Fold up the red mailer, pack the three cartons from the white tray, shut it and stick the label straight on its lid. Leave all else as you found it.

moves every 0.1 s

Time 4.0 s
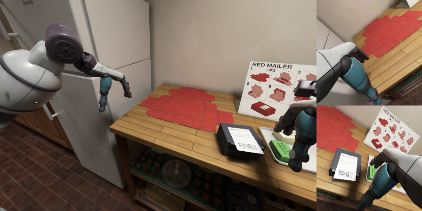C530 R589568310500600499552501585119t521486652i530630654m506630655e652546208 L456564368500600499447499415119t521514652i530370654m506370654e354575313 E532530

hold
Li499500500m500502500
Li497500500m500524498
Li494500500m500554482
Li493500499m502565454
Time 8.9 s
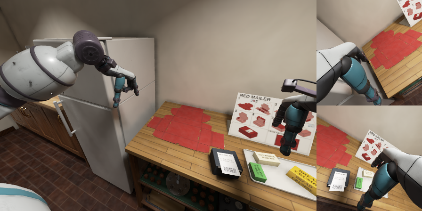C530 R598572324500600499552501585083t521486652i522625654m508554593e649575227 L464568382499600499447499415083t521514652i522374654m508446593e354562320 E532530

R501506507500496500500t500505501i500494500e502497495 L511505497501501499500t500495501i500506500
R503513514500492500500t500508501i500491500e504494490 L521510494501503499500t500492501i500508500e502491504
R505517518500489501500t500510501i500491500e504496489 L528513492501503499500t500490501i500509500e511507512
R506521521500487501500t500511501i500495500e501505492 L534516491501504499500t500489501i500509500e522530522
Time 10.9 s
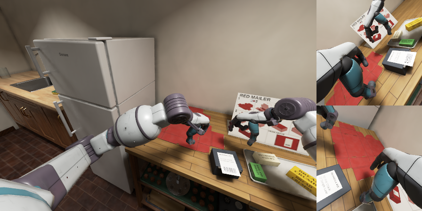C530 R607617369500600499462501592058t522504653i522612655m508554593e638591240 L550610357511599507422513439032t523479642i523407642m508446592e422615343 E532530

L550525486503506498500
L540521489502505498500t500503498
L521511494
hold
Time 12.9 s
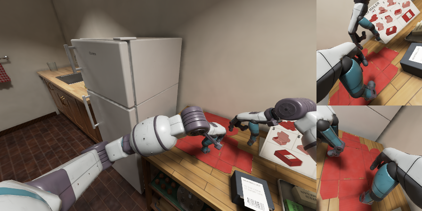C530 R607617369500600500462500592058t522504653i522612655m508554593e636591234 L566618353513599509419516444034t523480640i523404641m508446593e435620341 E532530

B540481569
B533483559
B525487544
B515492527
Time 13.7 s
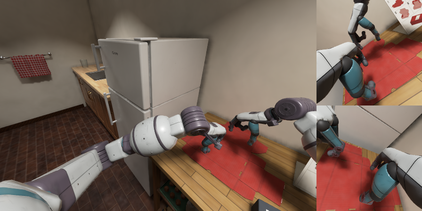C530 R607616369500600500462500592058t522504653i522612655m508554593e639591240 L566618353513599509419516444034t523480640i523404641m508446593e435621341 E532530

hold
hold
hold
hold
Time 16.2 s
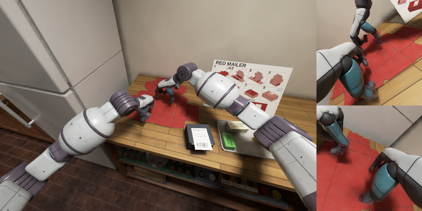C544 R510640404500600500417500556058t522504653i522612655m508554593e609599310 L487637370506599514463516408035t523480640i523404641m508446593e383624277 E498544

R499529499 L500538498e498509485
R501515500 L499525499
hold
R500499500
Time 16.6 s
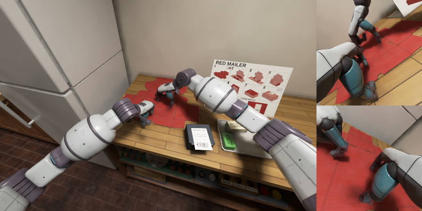C544 R510645404500600500417500556058t522504653i522612655m508554593e609601308 L487645369506599515463516409035t523480640i523404641m508446593e382626273 E498544

L500500500
hold
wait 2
R499499499
hold
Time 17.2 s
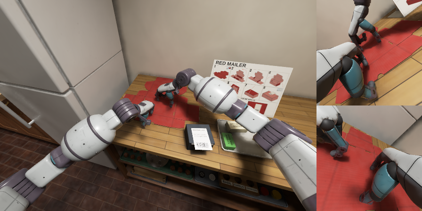C544 R510645404500600500417500556058t522504653i522612655m508554593e609601308 L487645369506599515463516408035t523480640i523404641m508446593e382626273 E498544

hold
hold
R500501500
R500503500
R500506500
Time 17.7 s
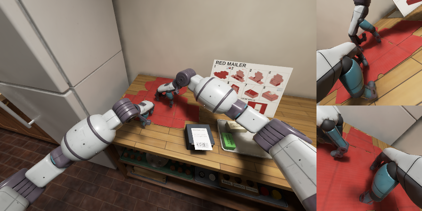C544 R510645404500600500417500556058t522504653i522612655m508554593e609601308 L487645369506599515463516408035t523480640i523404641m508446593e382626273 E498544

R500507500
R500508500
R500510500
R500512500
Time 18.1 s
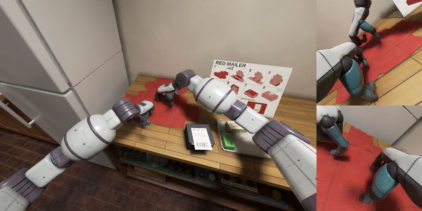C544 R510647404500600500417500556059t521503653i521611655m508554593e608602309 L487645369506599515463516409035t523480640i523404641m508446593e382626273 E498544

R501513500t500501500
Ri500501500
Rt500502500
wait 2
R501514500 L501503503500500501500
R501515500t500503501 L501508505
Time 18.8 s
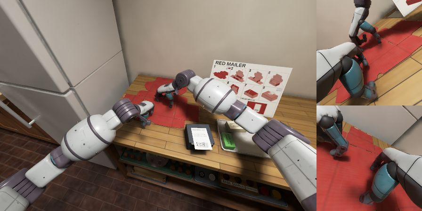C544 R510647404500600501417500556059t521503653i521611654m508554593e608602309 L487645370506599515463516409035t523480640i523404641m508446593e382626274 E498544

R501517501t501503501 L501511506
R501518501 L500508505
L501504503
Ri501502501 L500503503
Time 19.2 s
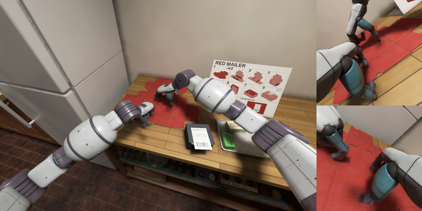C544 R510647405500600500417500556059t521503653i521611654m508554593e608602310 L487648371505599515463516409035t523480640i523404641m508446593e383627274 E498544

Rt501504501
L500502503
Rt501503500
Rt500505500i500497500m500500499
Rt501511500i501492500m501500496
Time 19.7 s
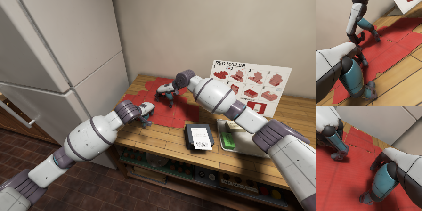C544 R510647405500600501417499556059t521503653i521610655m508554592e608602309 L487648371505599515463516409035t523480639i523404641m508446593e383627274 E498544

Rt501515500i501487500
Rt501514500i501489500m500500496 L501502507
Rt501512501i501492501m500500496 L502502511
Rt501508501i501495501m500500496 L503502513
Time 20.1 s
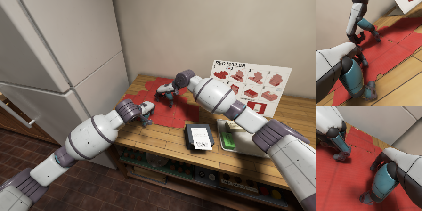C544 R510647405500600501417499556058t521504653i521610655m509554587e608602310 L487648372505599515463516409035t523480639i523404641m508446593e384627275 E498544

R502519500t501506501i501496500m500500496 L503502513t500500501
Rt501505501i501498500m500500497
Rt501504500i501498500m500500499 L501504507
Rt501503500i501499500m500500502 Lt500496499
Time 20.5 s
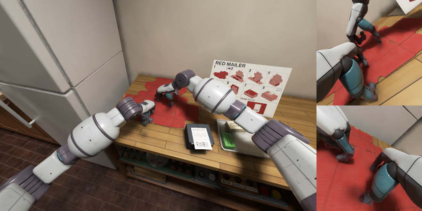C544 R510647405500600501417500556058t520504653i521610655m509554583e608602310 L488648375505599514463515408038t523483641i523404641m508446593e386627277 E498544

R502520500m500500503 Lt500495499
Rt501502500i501500500m500500504
Rm500500504 L500504506t501494498
R502520501t501501501 L501504507
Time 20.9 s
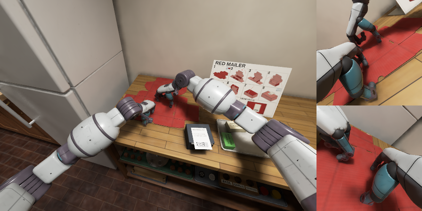C544 R510647405500600501417500556058t520504652i520611654m509554588e608602310 L488648374505599514463515408037t523482641i523404641m508446593e386627277 E498544

Rm500500503 L501502507
L501500507502500499500t500494497
L501496507504500498500t500493497
Rm500500501 L502493507505500498500
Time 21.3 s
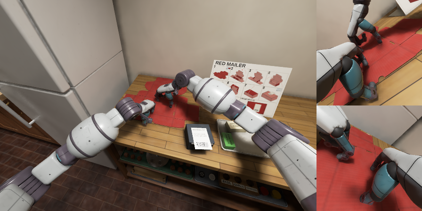C544 R510647405501600501417500556058t520504653i520610654m509554590e608602310 L488647375506598516463517409037t524483641i523404641m508446593e385627276 E498544

L502491508506500498500t499492496
Rm500500501 L503490508507500497500
Ri501500501 L502490509507500497500
R502521499 L502491507507500497500t500502501
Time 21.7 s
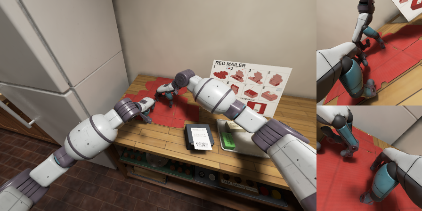C544 R509647405500600500417500556058t520504653i521611654m509554591e607602310 L488643376509597524463525410030t523475637i523404641m508446593e384628274 E498544

L500489508507500497500t500504502
L501490508507500497500t500504502
R502520500t501503500i501498500m500500499 L501491510507500497500
Rt502504500i502497500m500500498 L503492511507500497500
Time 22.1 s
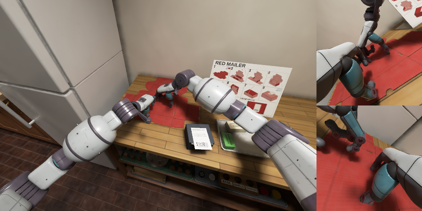C544 R510647405500600501417500556058t520504653i520611654m509554591e608602310 L489637380513593534465537414034t523480640i523404641m508446593e384629272 E498544

Rm500500496 L502494510506500497500
Rt501504501i501498501 L501497507
Rt501503501i501499501
Rm500500501
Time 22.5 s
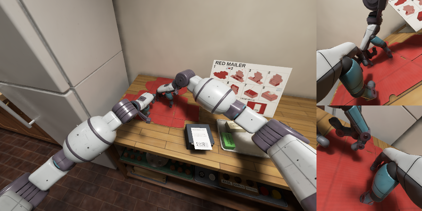C544 R510647405500600501417500556058t520504653i520610655m509554587e608602310 L489635382515591538466541415034t523480640i523404641m508446593e385630271 E498544

Rt501502500i501500500
Rt501503500i501499500 L500501500
L497495489498501501500
L494490478496501502500
L493498479491500503500
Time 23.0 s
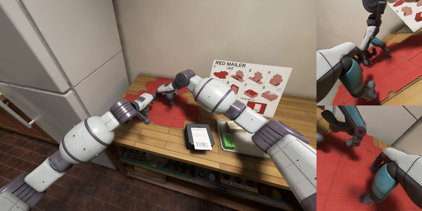C544 R510647405500600501417500556058t520503653i520610654m509554589e608602309 L488633377514592536465539415034t523480640i523404641m508446593e382629270 E498544

Rt501502500i501500500m500500501 L496513487487500505500
L499524494484500506500
Rm500500501 L500527496485500506500
R502521499t501502501m500500501 L499527498489500504500e503497507
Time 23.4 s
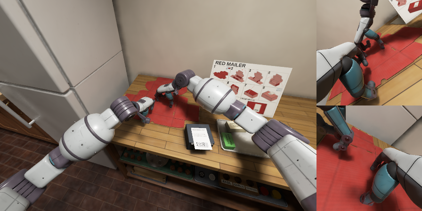C544 R510647405500600501417500556059t520503652i521611654m509554590e608602309 L487640371508598519463520409034t523480640i523404641m508446593e383627274 E498544

L499525500
Rm500500501 L499517502
Rm500500501
hold
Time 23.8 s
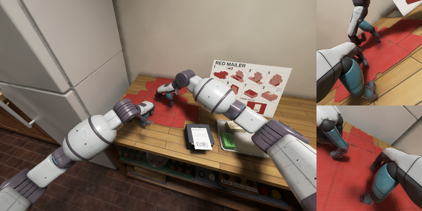C544 R510647405500600501417500556058t520504653i520611654m509554591e608602310 L487647370506599515462516409034t523480640i523404641m508446593e383627274 E498544

Rm500500501
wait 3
L500503503
hold
L500503503
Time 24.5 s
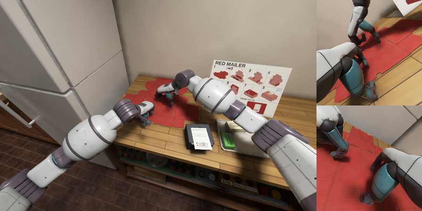C544 R510647405500600501417500556058t520504653i520611654m509554592e608602310 L487647371506599515462516409034t523480640i523404641m508446593e383627274 E498544

hold
hold
L500503505
L501506508499501501500
L501508509
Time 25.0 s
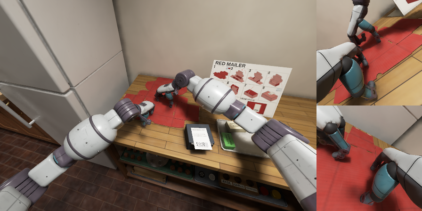C544 R510647405500600501417500556058t520504653i520611654m509554592e608602310 L487648372506599514462515409034t523480640i523404641m508446593e384627274 E498544

L501508506
L500506503
L500504502
L500504502
hold
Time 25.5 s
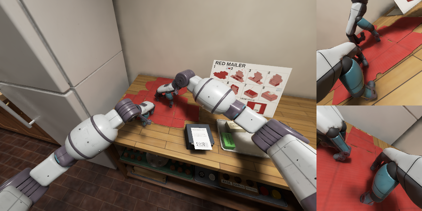C544 R510647405500600501417500556058t520504653i520611654m509554592e608602310 L487649373505599514461515409034t523479639i523404641m508446593e384627275 E498544

hold
L501504506t500501501
L502504510
L502504513t499501501
L502505512
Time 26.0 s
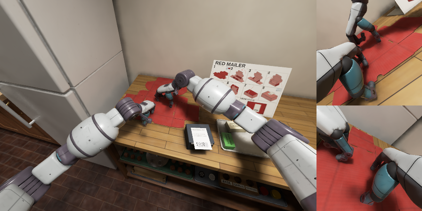C544 R510647405501600501417500556058t520504653i520611654m509554592e608602310 L488649375505599514461515409035t523481640i523404641m508446593e385627276 E498544

L501505509
Lt500498500
hold
Lt500496499
hold
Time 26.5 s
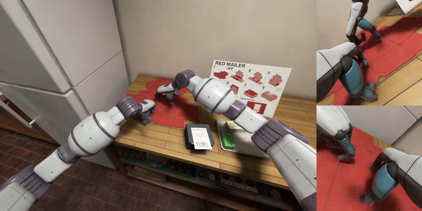C544 R510647405501600501417500556058t519504653i520611654m509554592e608602310 L488648376505599513461514409037t523483641i523404641m508446593e386627278 E498544

L501506507t499495499
L501505508501500499500
L501503508t499495498
L501501507502500499500t499494498
L501498507504500498500t499493497
L501495507505500497500
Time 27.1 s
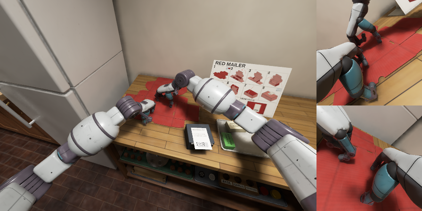C544 R510647405501600501417500557058t519504653i520611654m509554592e608602310 L488648376506599515461516409038t523483641i523404641m508446593e386627277 E498544

L502492508506500497500t499492496
L502491510507500497500t499491496
L503490510507500497500t499491496
L502489510507500497500t499491496
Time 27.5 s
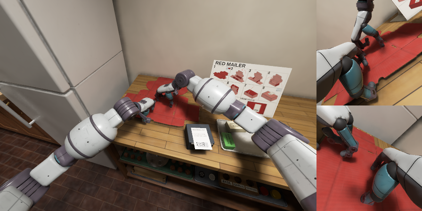C544 R510647405501600501418500557058t518504653i519612654m509554592e608602310 L488644377509597521462523411036t523482641i523404641m508446593e384628274 E498544

L503488511508500496500
L503489513508499496500t499491495
L503490514508499496500t499490495
R501522500 L504491515508500496500
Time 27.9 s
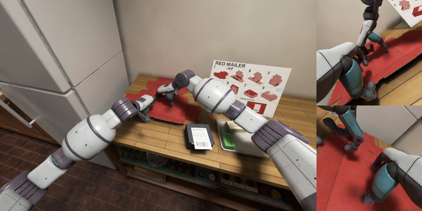C544 R510647405501600501418500557058t518504653i519612654m509554592e608602310 L489638379513594531463534413035t523481639i523404641m508446593e384629273 E498544

L503495513507500497500
L503501511
R502523499 L502505508t500497500
Lt501498500
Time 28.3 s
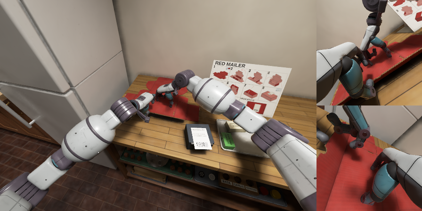C544 R510647405501600501417500556058t518504653i520612654m509554592e607602310 L489635381515592536464539415030t522476636i523404641m508446593e384629272 E498544

R502522500 Lt501498501
hold
L501506505t500498502
L498504496502500499500
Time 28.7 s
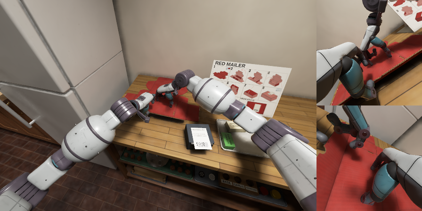C544 R510647405501600501417500556059t518504653i520612654m509554592e607602310 L489635381515592536464539415033t522478637i523404641m508446593e384630272 E498544

L494505488t501498502
R502522499 L492513484503500499500t501498501
L491521486503500499500t501500501
R502521498 L492528494503500499500t500503501
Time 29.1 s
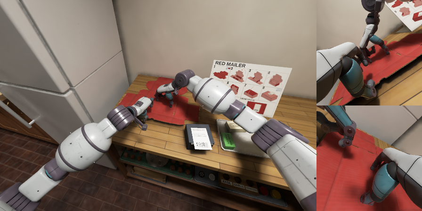C544 R510647405501600501417500556059t519503653i520611654m509554592e607602310 L486639374516590540465543417031t523477639i523404641m508446593e380632263 E498544

L494524504503500498500
L496514517503500498500
L497502526
L496488530t500501500e500490521
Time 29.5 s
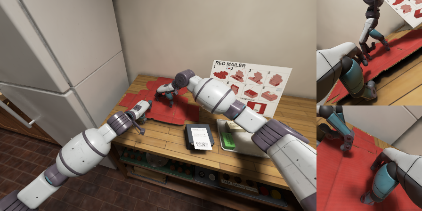C544 R510647405501600501417500556059t518504653i520612654m509554592e608602310 L484644379518588543466547418034t523480640i523404641m508446593e381633260 E498544

L495481530e498486525
L493479531500500500500e498485525
L494482534e501486525
L497488537t498497499e506489526
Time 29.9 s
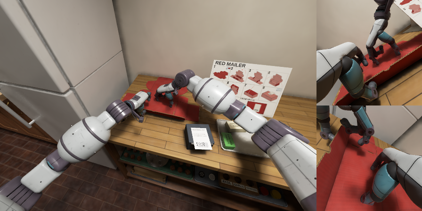C544 R510647405501600501417500556059t518504653i520612654m509554592e607602310 L482636390518588543466547419037t525482641i523404641m508446593e381628270 E498544

L502495539t497497499e512492526
L506506539t496496499e516496523
L507511536t495496499e517498519
L505513524t496496499e512501511
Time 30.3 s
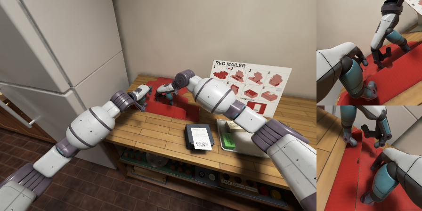C544 R510647405501600501417500556059t518504653i520612654m509554592e607602310 L484636404518588543466547418035t523480640i523404641m508446593e386626279 E498544

L500507509501500500500t497497499e502502502
L489497490e486499488
L477491475
L463496470
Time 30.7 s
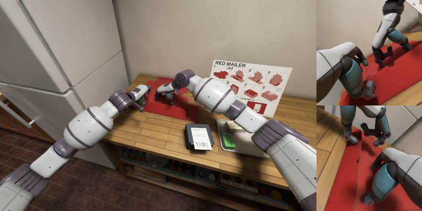C544 R509647405501600501417500556059t519504653i520612654m509554592e607602309 L480634400518588544466547419032t521478639i523404641m508446593e382625276 E498544

L456511473t500501500
L450522485
L452525496t502502501
L468518502
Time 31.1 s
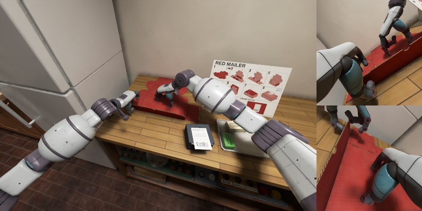C544 R510647405501600501417500556059t518504653i520612654m509554592e608602310 L462639393518588544466548419033t521479639i523404641m508446593e368621263 E498544

L487509503
hold
Lt501500500
hold
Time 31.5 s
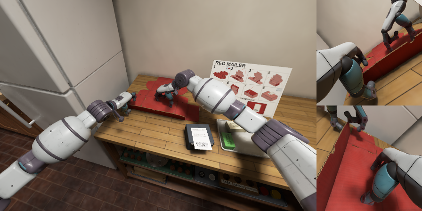C544 R510647405501600501417500556059t518504653i520612654m509554592e607602310 L459641393518588544466548419034t523480640i523404641m508446593e366619261 E498544

hold
hold
Le506509497
Le515520493
Le522527490
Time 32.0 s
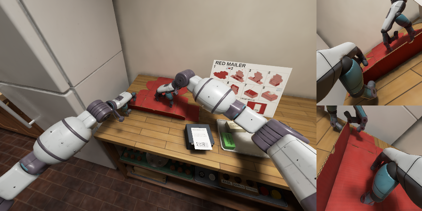C544 R510647405501600501417500556059t518504653i520612654m509554592e608602310 L459641392519588544466547419034t523480640i523404641m508446593e368623260 E498544

Le525528489
Le528529490
Le530529490
Le528525491
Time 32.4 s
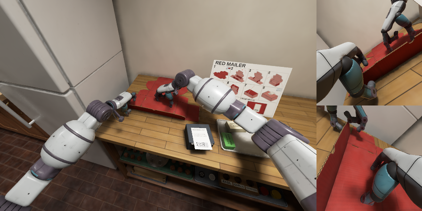C544 R510647405501600501417500556059t518504653i520612654m509554592e608602310 L459641392519588543466547419034t523480640i523404641m508446593e379634256 E498544

hold
hold
hold
hold
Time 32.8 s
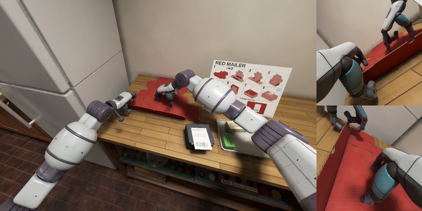C544 R510647405501600501417500556059t518504653i520612654m509554592e608602310 L459641393519588544466547419034t523480640i523404641m508446593e383637254 E498544

L498497518499501500500
L498491533499502501500
L504488541
L515492536499501500500
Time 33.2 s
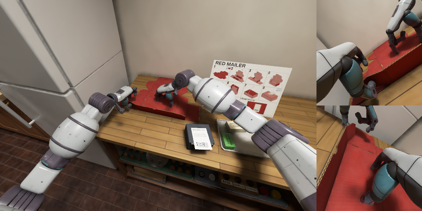C544 R510647405501600501417500556059t518503653i520611654m509554592e608602310 L460638403519589543464546419035t523480640i523404641m508446593e384634264 E498544

L526495529
L533496522
L538500511
L538502502
